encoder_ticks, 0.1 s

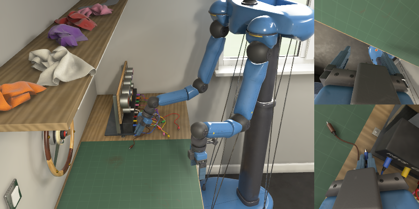R joints -4 12 75 1 -56 -21, 617 -175 870, 51 5 -86, 38 -91 17, 11. L joints 25 9 105 0 -114 -25, 439 386 982, 0 0 -100, 0 -100 0, 94. Torso joints 801. Base. Camera 888 1444 1958, -21 -85 -48, -97 26 -3
2001,2182,2901,2056,1407,1805,11,2337,2148,3241,2048,755,1758,94,801,0,0,2048

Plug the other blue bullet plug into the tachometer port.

2001,2175,2929,2056,1387,1806,0,2338,2147,3242,2048,755,1758,94,801,0,0,2048
